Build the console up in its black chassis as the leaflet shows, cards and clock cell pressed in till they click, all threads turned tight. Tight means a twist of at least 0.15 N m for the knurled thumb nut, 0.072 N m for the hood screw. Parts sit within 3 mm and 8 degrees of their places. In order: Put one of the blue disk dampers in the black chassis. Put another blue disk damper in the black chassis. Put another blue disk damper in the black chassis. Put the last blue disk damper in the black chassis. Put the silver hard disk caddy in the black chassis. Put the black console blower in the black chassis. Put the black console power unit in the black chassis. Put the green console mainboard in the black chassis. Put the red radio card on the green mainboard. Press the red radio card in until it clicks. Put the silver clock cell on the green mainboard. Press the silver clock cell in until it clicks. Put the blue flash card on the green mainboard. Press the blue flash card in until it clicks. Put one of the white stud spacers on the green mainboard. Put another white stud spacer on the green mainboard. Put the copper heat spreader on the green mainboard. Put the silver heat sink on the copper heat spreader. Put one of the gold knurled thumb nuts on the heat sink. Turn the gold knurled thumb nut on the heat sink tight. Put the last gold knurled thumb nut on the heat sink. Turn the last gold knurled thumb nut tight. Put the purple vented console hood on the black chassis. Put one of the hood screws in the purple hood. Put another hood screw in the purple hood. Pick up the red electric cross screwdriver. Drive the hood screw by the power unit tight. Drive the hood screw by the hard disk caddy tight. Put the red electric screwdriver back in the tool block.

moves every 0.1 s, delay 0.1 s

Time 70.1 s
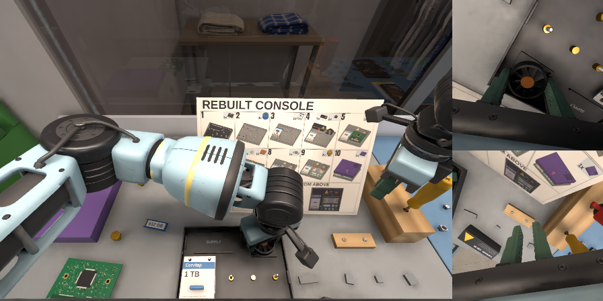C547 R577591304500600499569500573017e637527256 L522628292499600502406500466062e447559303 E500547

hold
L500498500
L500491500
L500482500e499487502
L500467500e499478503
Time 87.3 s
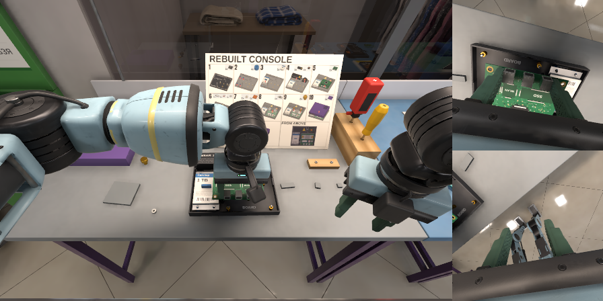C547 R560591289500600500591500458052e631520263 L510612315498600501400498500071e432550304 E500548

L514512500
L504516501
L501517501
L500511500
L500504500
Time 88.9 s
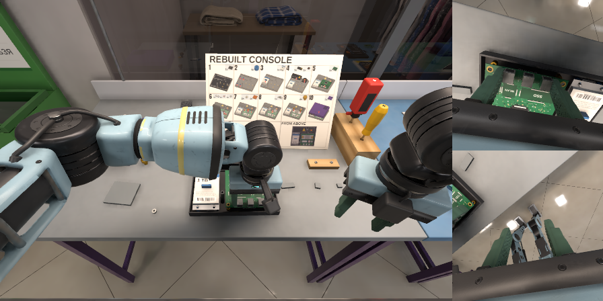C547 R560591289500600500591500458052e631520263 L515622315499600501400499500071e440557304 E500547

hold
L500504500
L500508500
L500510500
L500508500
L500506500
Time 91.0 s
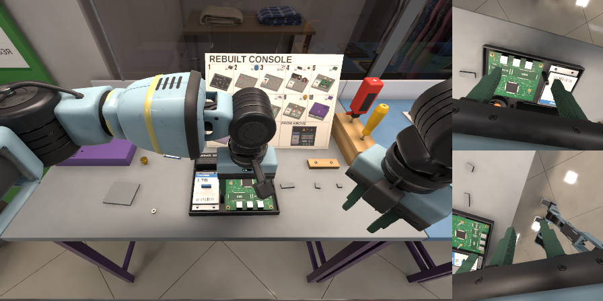C547 R560588289500600500552500415038e631519262 L507603312499600502400499500078e433546304 E500548

R499508500 L443500481e443497488
R500503500500500500500 L442501481e443497484
L443501481e443498479
L442502480
L442500481
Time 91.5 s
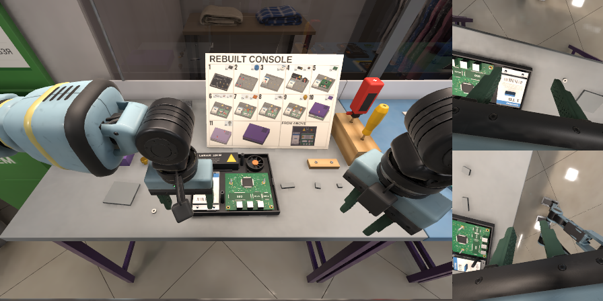C547 R560591289500600500550500414038e631520263 L477603303499600502400499500078e403545297 E500548

L441502480
L442501481
L444501481e450498451
L454501484e462497456
L466502489
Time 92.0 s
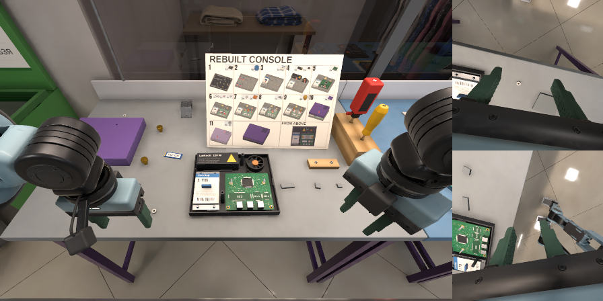C547 R560591289500600500550500414038e631520263 L449603293499600501400499500078e374545275 E500547

L482506494
L494510498
L499508500
hold
hold
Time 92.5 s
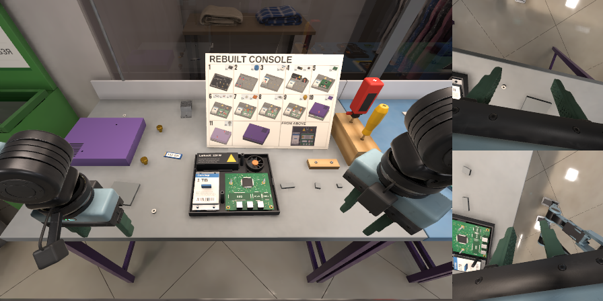C547 R560591289500600500550500414038e631520263 L439606290498600501400498500078e366546265 E500548

hold
B502499500
B509497500
B520493500
B530489500
B539485500
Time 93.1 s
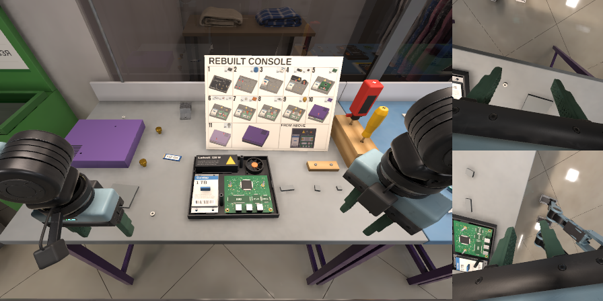C547 R560591289500600500550500414038e631520264 L439606291498600501400498500078e367546267 E500547

B547482500
B554480500
B558478500
B561477499
B563476499
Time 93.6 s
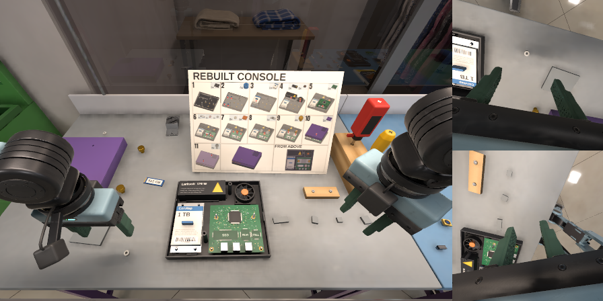C547 R560591289500600500550500414038e631520263 L439606290498600501400498500078e367546266 E500547

B562476500
B560477500
B557479500
B551481500
B544484500
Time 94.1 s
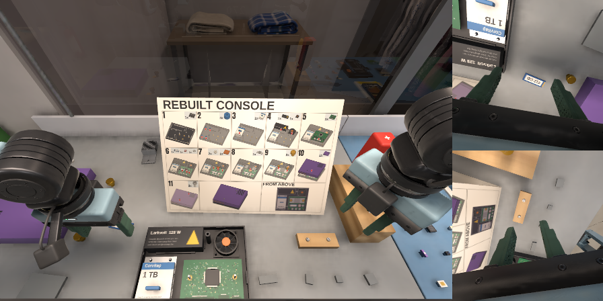C547 R560591289500600500550500414038e631520263 L439606290498600501400498500078e366546265 E500548

B536487500
B526490500
B516494500
B507497500
hold
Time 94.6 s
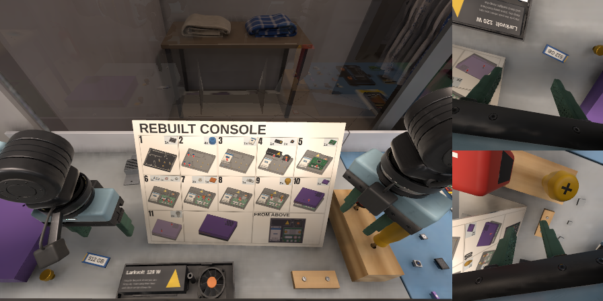C548 R560591288500600500550500414038e630520262 L439606290498600500400498500078e366546265 E500548

hold
hold
hold
hold
hold
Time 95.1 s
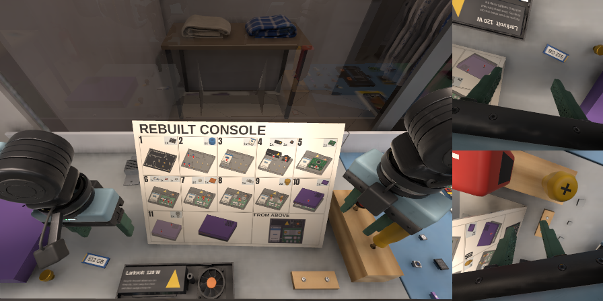C547 R560591289500600500550500414038e631520263 L439606290498600501400498500078e367546266 E500547

hold
R500490500
R500478500
R500461501
R501450503500502501500e501491491
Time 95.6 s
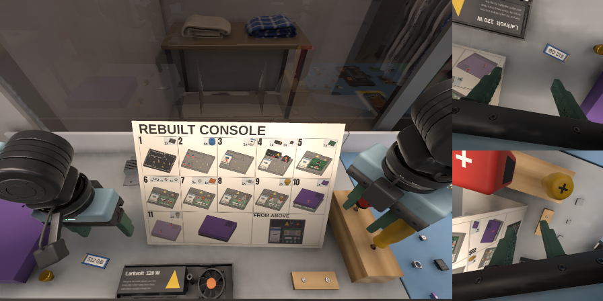C547 R560588289500600500550500414038e631519261 L439606290498600501400498500078e367546266 E500548

R504450515500506503500
R508459529499512505500
R512474544499518507500
R515490555499522509500
R516505560498524510500
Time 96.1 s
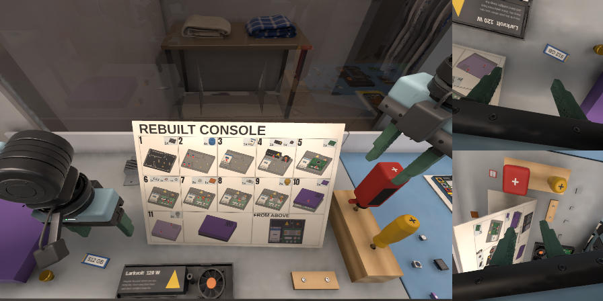C547 R563564301493600500535503406038e632516259 L439606290498600501400498500078e367546266 E500547

R516517559497524510500e496509513
R515535552497521509500e497513513
R512551542498517507500e497519515
R507561526499510504500e500522512
R503563511500504502500e500523509
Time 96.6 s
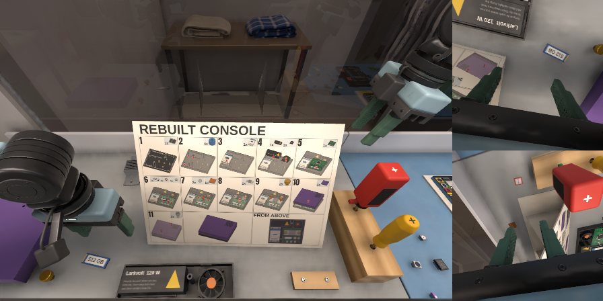C547 R570577329476597501496500400038e630523266 L439606290498600501400498500078e367546266 E500547

R501563503e501521506
R500564500
R499563499
R500560499
R500545499
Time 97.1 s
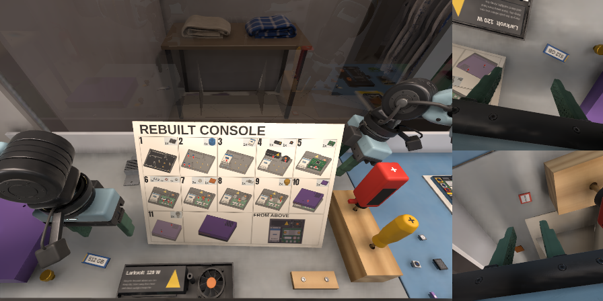C547 R571611332474597501492499400038e629535271 L439606290498600501400498500078e367546266 E500547

R500529499
R500513500
hold
hold
R500500500
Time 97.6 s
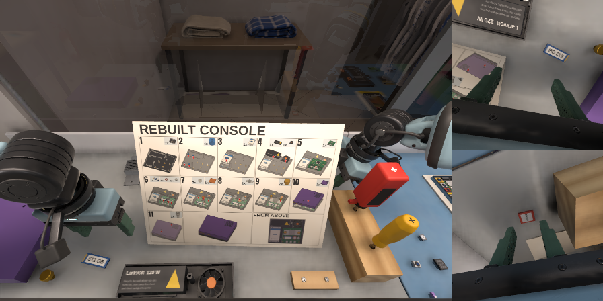C547 R571625332474597502493500400038e627541274 L439606290498600501400498500078e367546266 E500547

R500499500
R500491500
R500480500
R500467500e503485495
R500459500500499500500e503482494
R500466499500492499500
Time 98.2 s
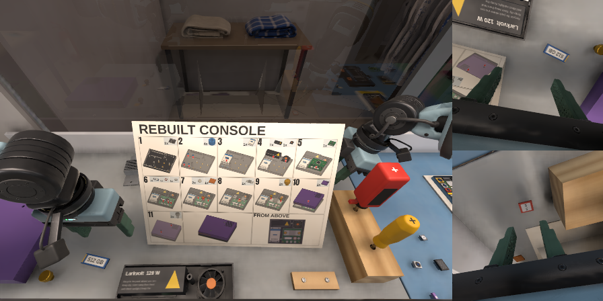C547 R571616332474597502492500400038e628537272 L439606290498600501400498500078e367546266 E500547

R500480499501484497500
R500493499501473496500
R500498499501463495500
R501501498501459496500
R501501498500458497500e489499512
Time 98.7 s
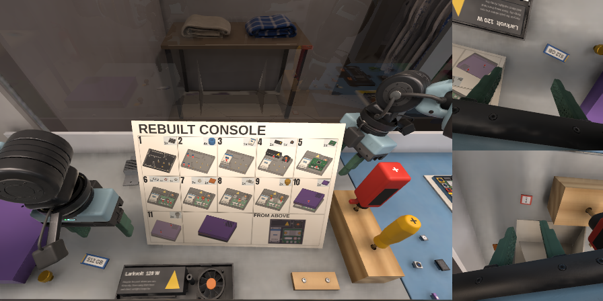C547 R571606331481598493538501408038e627533273 L439605290498600501400498500078e367546265 E500547

R501500498499458498500
R501501499498458499500
R501506498497458501500
R501513498496459502500
R501528499496466502500e486510514
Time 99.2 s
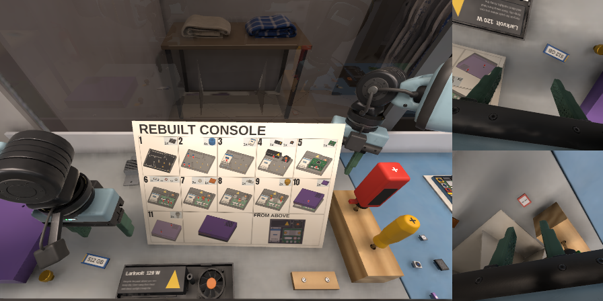C547 R572607330492598481589499455038e621534280 L439606290498600501400498500078e367546266 E500547

R500540499497475502500e487516513
R500537499498485501500
R500526499
R500512501
R500504500
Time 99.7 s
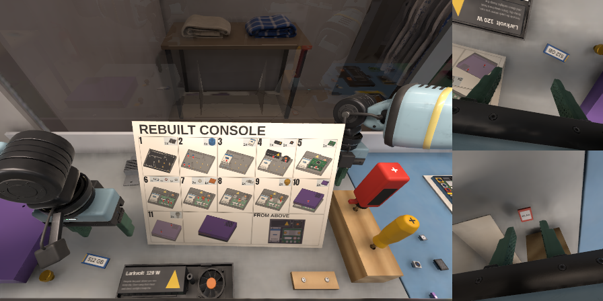C547 R572624330498596474600500493038e615542286 L439606290498600501400498500078e367546266 E500548

hold
hold
R500506500
R500512500
R500516500
R500515500
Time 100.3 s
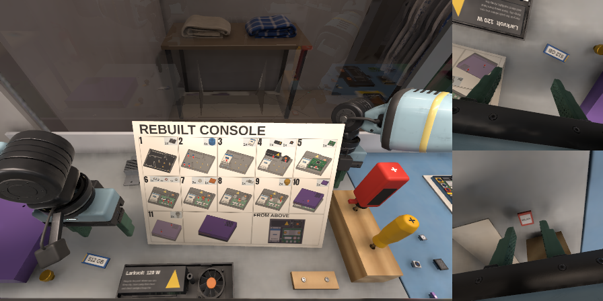C547 R572627330498597474600500493038e615544286 L439606290498600501400498500078e367546266 E500547

R500510500
hold
hold
hold
R500501500
R500500500500500500497
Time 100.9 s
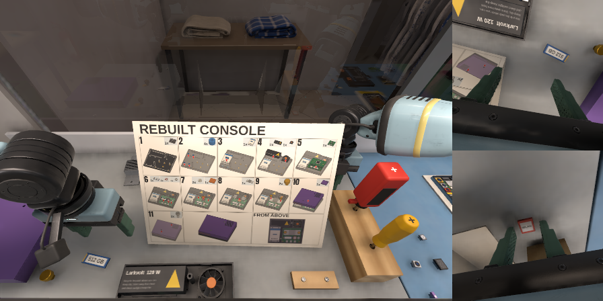C547 R572631330498597474600500493038e614546287 L439606290498600501400498500078e367546266 E500547

hold
R500500500500500500497
hold
R500500500500500500497
hold
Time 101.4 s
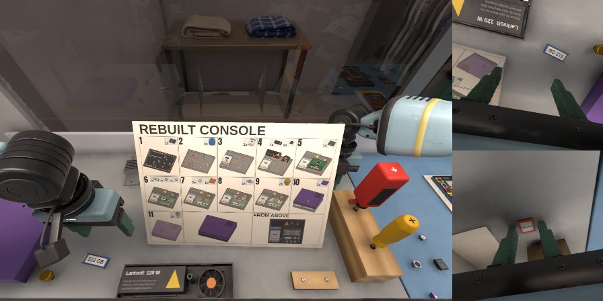C547 R572631330498597474600500493030e614546287 L439606290498600501400498500078e367546266 E500547

R500500500500500500497
hold
R500500500500500500497
hold
R500500500500500500497
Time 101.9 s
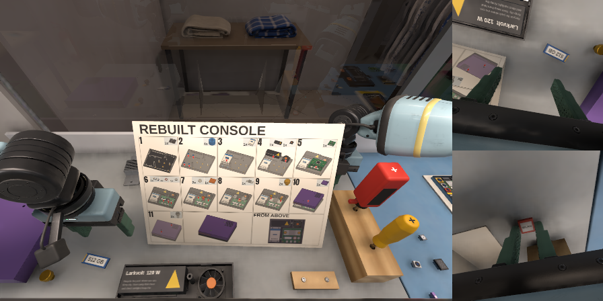C547 R572631330498597474600500493024e614546287 L439606290498600501400498500078e367546266 E500547

hold
R500500500500500500497
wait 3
R500493500 L495495500
R500486500 L488490499
R500479499500502500500 L475492498
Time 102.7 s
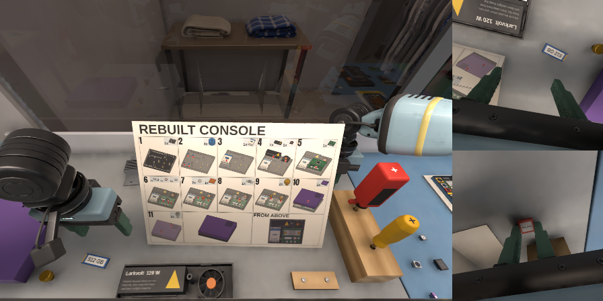C547 R572630330498596474600500493021e614545286 L438605290498600501400498500078e366546265 E500547

R499474498500504500500 L464497497
R497461497500507500500 L466500497
R497448495500510500500e509474490 L474501498
R497441495500511500500e509470488 L486506500
R497441494499511500500 L495510500
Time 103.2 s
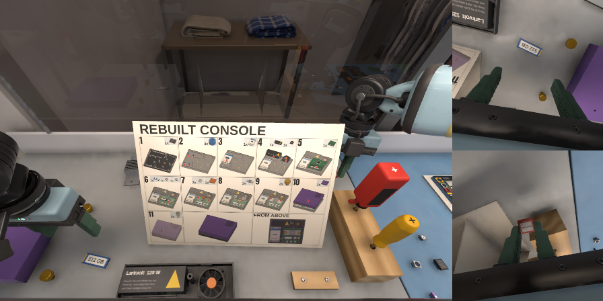C547 R571608328495597475598500481021e618536283 L422604289499600501400499500078e358545248 E500547

R497442494499511500500 L499507500
R496444493500510500500 L500502500
R492458483500503500500
R488473471499495500500
R483487459499486500500e506492491
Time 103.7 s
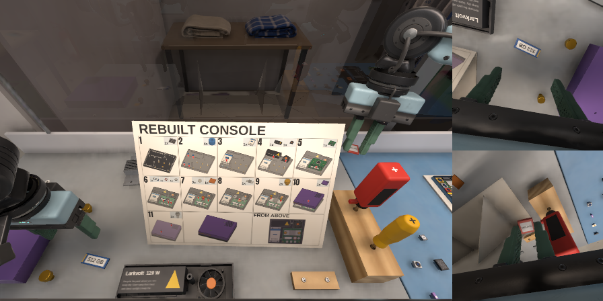C547 R568581322492597476595500468021e622524276 L422606289498600500400498500078e358546247 E500547

R479494450499479500500e505493492
R477497445499477500500e504493493 Le500499500
R477499443499477500500e501494496
R477499444499477500500e497492500
R476498448500478500500
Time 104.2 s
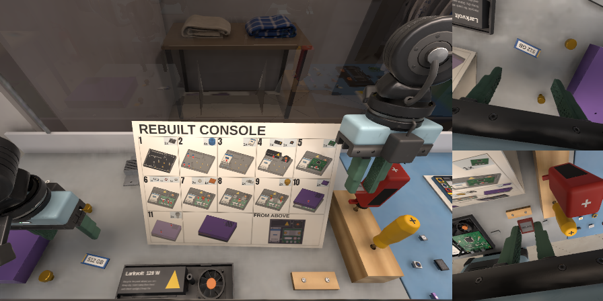C547 R557577293502597474600499506021e624520272 L422606288498600500400498500078e358546247 E500548

R469500458500484501500
R461505469499492501500
R451507481499500500500
R442510489499505501500e447488534
R438511492499507501500e443490532
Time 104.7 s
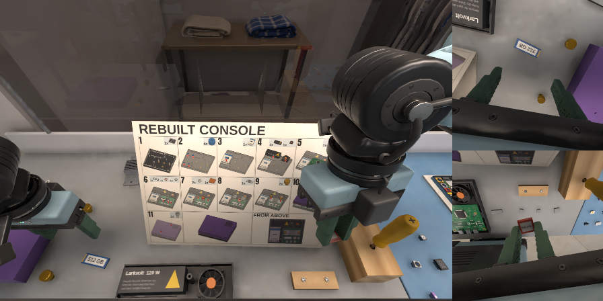C547 R537579276507597475597499523021e612515281 L422606289498600500400498500078e358546247 E500547

R438511493499508501500e440494528
R438511493499508501500e439496523 L500500500
R437511493500508501500e438498518
R437512492500508501500
R438512492500508501500
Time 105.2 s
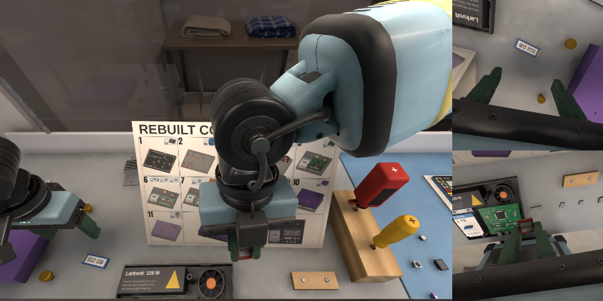C547 R504585271503596474600499510021e579511295 L422606289498600500400498500078e358546247 E500547

R443513493500508501500
R454518493500507501500
R481527495
R508537496
R528543497
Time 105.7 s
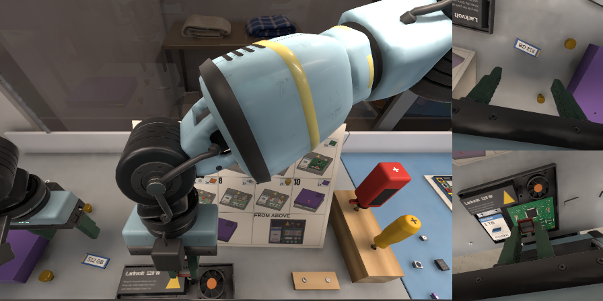C547 R485595268501596473600499500021e555515298 L422606289498600500400498500078e358546247 E500547

R535543497500499501500
R531536498500498501500
R524528498
R513519499500499500500
R505512500
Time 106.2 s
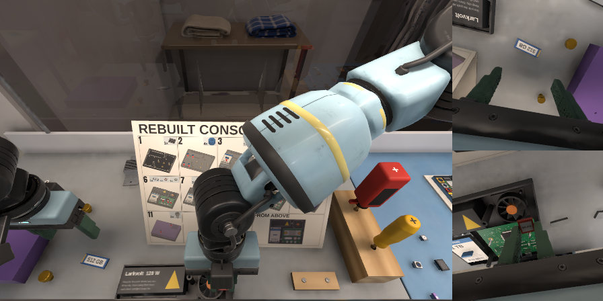C547 R499614266500596473600501501021e563523301 L422606289498600500400498500078e358546247 E500547

R501506500
hold
hold
hold
B496501500
B484505500
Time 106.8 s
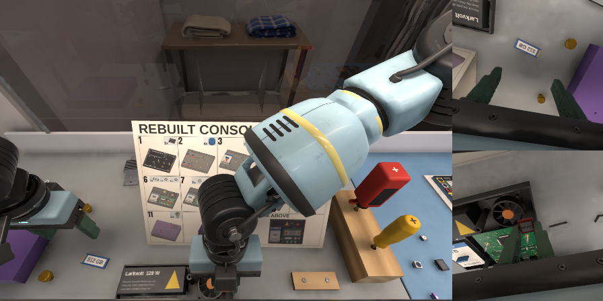C547 R500617266500596473600501502021e564525302 L422606289498600500400498500078e358546247 E500547

B469510500
B457514500
B452515500
B453515500
B462512500
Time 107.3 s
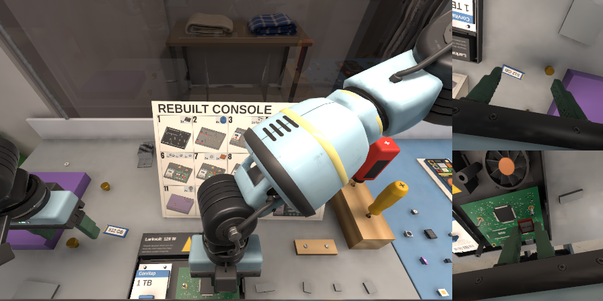C547 R500617266500596473600500502021e565525305 L422606289498600501400498500078e359546250 E500547

R500501503500500500500 B476508500
hold
R501501504
hold
hold
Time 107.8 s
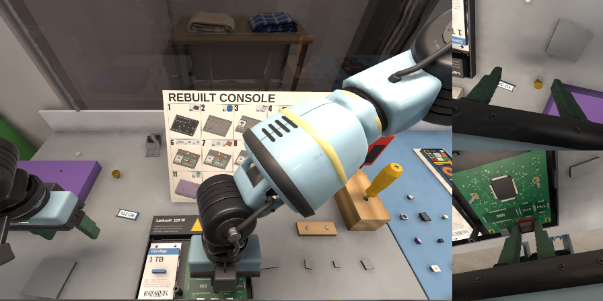C547 R500617266500596473600500502021e563525301 L422606289498600500400498500078e358546246 E500547

hold
hold
hold
hold
hold
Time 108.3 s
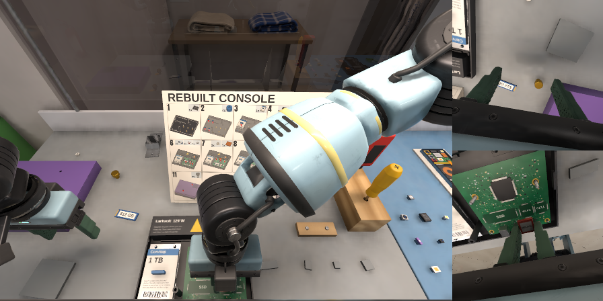C547 R500617266500596473600500502021e563525302 L422606289498600500400498500078e358546247 E500547

hold
R500506500
R501513500
R501515500
R500513500
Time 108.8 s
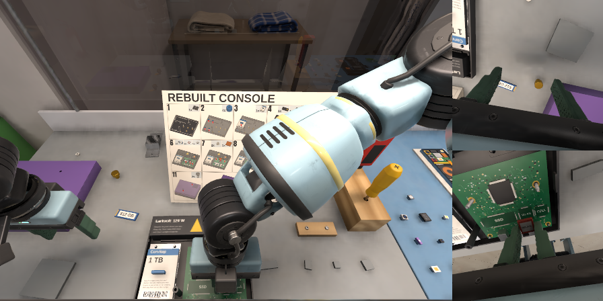C547 R500620266500596473600500502021e563527302 L422606289498600500400498500078e358546247 E500547

R500509500
hold
hold
hold
R500502501
R501504501
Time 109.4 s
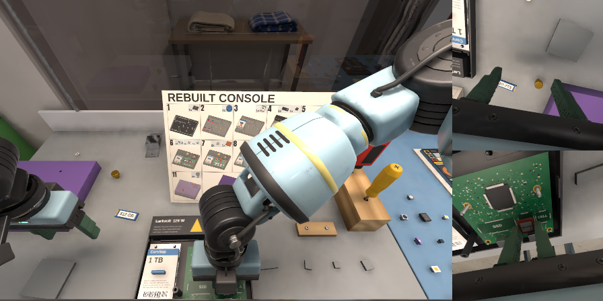C547 R500623266500596473600500502021e562529303 L422606289498600500400498500078e358546247 E500548

R501506500
R500506500500499500504
hold
hold
R500498500
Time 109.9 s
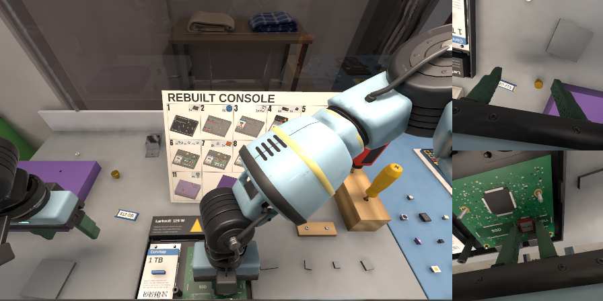C547 R500626266500596473600500503025e561531303 L422606289498600500400498500078e358546247 E500548

R500495500503500500500
R500496502511500500500
R500500504517500500500
R500501503517500500500
R500500502513500500497
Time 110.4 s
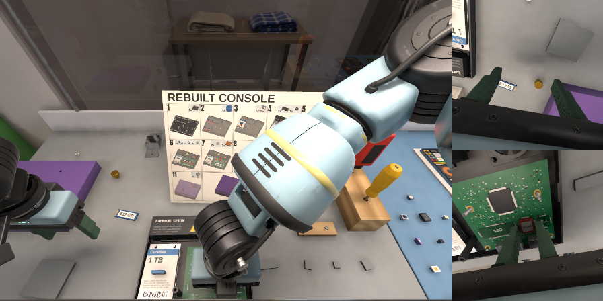C547 R500625267500600490600500503025e556524301 L422606289498600500400498500078e358546247 E500547

R500500502507500500500
R500500501502500501497
hold
R500500500500500500497
hold
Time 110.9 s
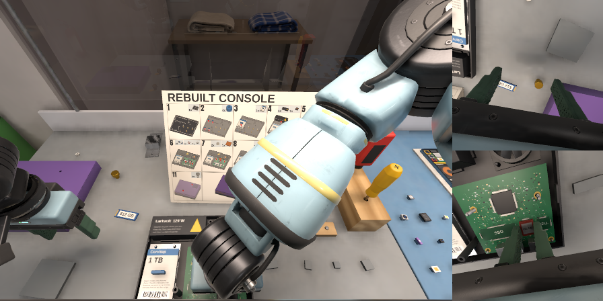C547 R500625268499600499600501503019e552521300 L422606289498600500400498500078e358546247 E500548

R500500500500500500497
hold
R500500500500500500497
hold
R499500500500500500497
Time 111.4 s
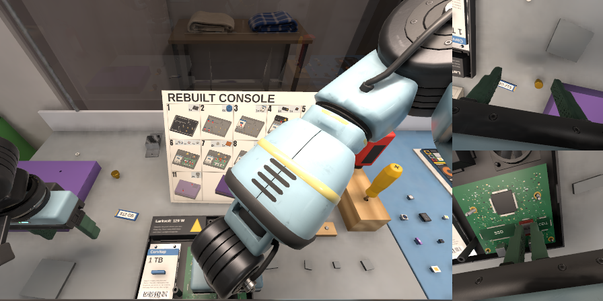C547 R500625268500600500600500503010e552521300 L422606289498600500400498500078e358546247 E500548

hold
R500500499500500500497
hold
R500501500
R500504500e496499499
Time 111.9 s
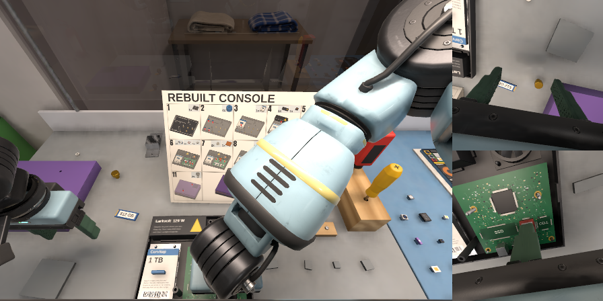C547 R500625268500600500600500503000e551521300 L422606289498600500400498500078e358546247 E500548

R501507500e496502500
R500508501
R501510501
R500510500
hold
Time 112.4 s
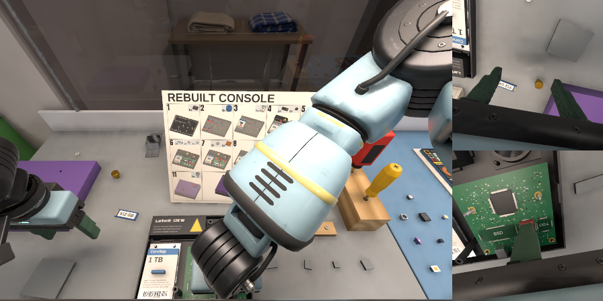C547 R500626268499600500600501503000e550521300 L422606289498600500400498500078e358546247 E500547

hold
R500504500
R500498500 L500500502500500500497
R500489500 L503499509501502499500
R501479501 L507499519502505498492
R507465504 L513500535504510497500
R514455507e532467489 L517500549505514496494
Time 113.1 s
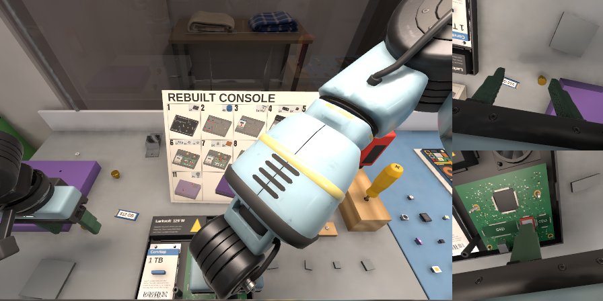C547 R500621268500600500600500503000e553518299 L423605293500600502400500503069e359546250 E500548

R528458514e548468487 L520500556506515496500
R541468520 L520500558507515496494
R550483525 L521499559507516496500
R553495526 L521499559507516496494e523500533
R553500526500500499500 L521500559508515497500e524500531
